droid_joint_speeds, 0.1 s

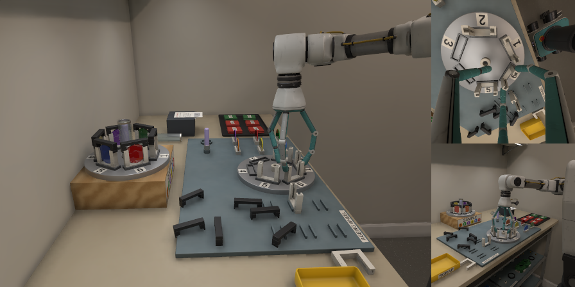R joints 77 53 -78 127 87 -91 -48, 467 -149 71, -7 11 -99, -53 84 13, 64, tips 0 -38 200, 33 19 200, -33 19 200. Torso joints 318. Base. Camera 679 570 414, -2 -93 -37, -100 2 0

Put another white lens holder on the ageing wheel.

[0.00, 0.00, 0.00, 0.00, 0.00, 0.00, 0.00, 0.64, 0.000, -0.050, 0.000, 0.060, 0.030, 0.000, -0.049, 0.030, 0.010, 0.000, 0.000, 0.000, 0.00]
